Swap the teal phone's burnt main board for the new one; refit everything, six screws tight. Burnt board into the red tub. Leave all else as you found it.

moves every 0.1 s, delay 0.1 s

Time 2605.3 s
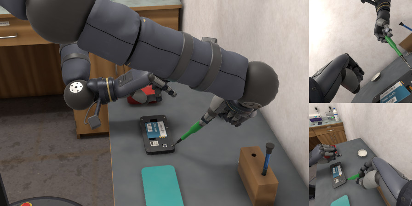C534 R530624420449583524559513580002t516536625i516562625m507545563r490543556l479540552e471549382 L513632458585549519449586506000t521456581i517452624m506456574r490460566l477462560e442594521

hold
hold
hold
hold
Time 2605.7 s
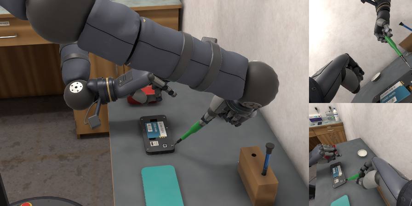C534 R530624420449583524559513580002t516536625i516562625m507545563r490543556l479540552e471549382 L513632458585549519449586506000t521456581i517452624m506456574r490460566l477462560e442594521

hold
hold
hold
hold
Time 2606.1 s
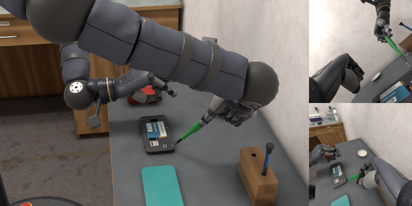C534 R530624420449583524559513580002t516536625i516562625m507545563r490543556l479540552e471549382 L513632458585549519449586506000t521456581i517452624m506456574r490460566l477462560e442594521

hold
hold
hold
hold
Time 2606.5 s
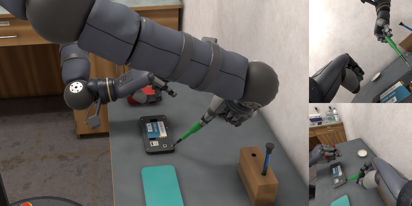C534 R530624420449583524559513580002t516536625i516562625m507545563r490543556l479540552e471549382 L513632458585549519449586506000t521456581i517452624m506456574r490460566l477462560e442594521

hold
hold
hold
hold
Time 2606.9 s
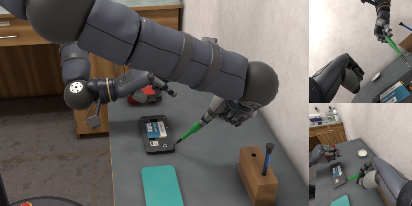C534 R530624420449583524559513580002t516536625i516562625m507545563r490543556l479540552e471549382 L513632458585549519449586506000t521456581i517452624m506456574r490460566l477462560e442594521

hold
hold
hold
hold
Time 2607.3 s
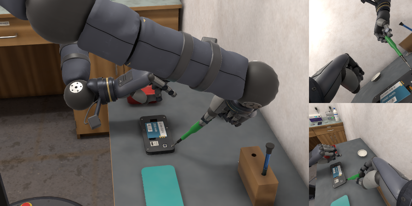C534 R530624420449583524559513580002t516536625i516562625m507545563r490543556l479540552e471549382 L513632458585549519449586506000t521456581i517452624m506456574r490460566l477462560e442594521

hold
hold
hold
hold
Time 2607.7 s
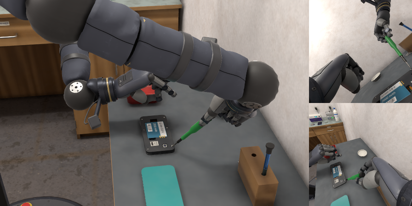C534 R530624420449583524559513580002t516536625i516562625m507545563r490543556l479540552e471549382 L513632458585549519449586506000t521456581i517452624m506456574r490460566l477462560e442594521

hold
hold
hold
hold
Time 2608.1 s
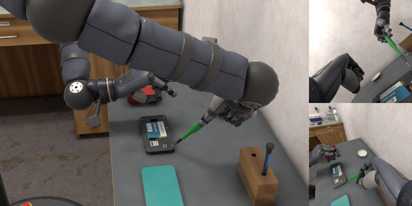C534 R530624420449583524559513580002t516536625i516562625m507545563r490543556l479540552e471549382 L513632458585549519449586506000t521456581i517452624m506456574r490460566l477462560e442594521

hold
hold
R500499500
hold
